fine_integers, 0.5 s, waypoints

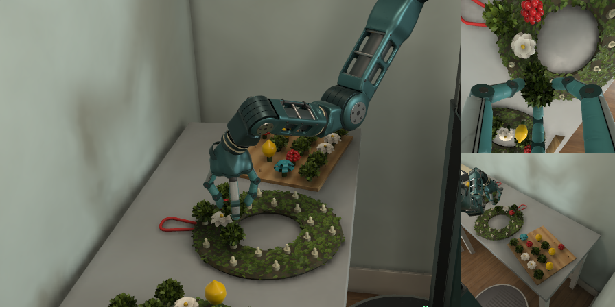R 488 315 984, 0 0 -100, -94 35 0, 50, tips 0 -33 151, 29 17 152, -28 16 152. Base. Camera 331 1445 1695, 12 -88 -45, -99 -10 -7
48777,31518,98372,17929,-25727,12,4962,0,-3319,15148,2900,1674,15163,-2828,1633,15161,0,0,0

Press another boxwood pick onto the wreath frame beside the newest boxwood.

49255,37488,98463,18372,-25532,13,3488,0,-829,14110,-230,-85,13520,214,-134,13506,-12,0,0
